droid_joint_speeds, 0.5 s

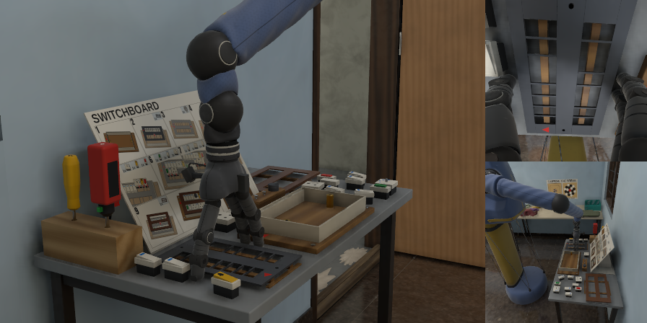R joints 78 17 -113 90 -64 -11 -103, 701 0 22, -1 -1 -100, -7 -100 1, 152, tips 0 -92 177, 15 90 178, -15 90 178. Torso joints 815. Camera 136 995 467, 46 -86 -23, -88 -47 -2

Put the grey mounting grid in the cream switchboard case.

[0.00, 0.00, 0.00, 0.00, 0.00, 0.00, 0.00, 0.06, 0.000, 0.017, 0.003, 0.000, -0.013, 0.002, 0.000, -0.014, 0.002, 0.000]
